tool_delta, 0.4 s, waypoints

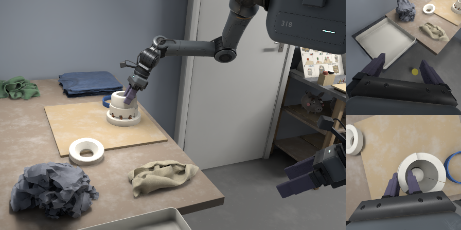R -150 607 1432, -43 89 -18, -35 2 94, 25. L 295 437 648, -70 67 25, 45 14 88, 94. Base. Camera 735, 4 42 91, 100 -9 0

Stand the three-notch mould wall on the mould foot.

R496500508500500500475 L500500500
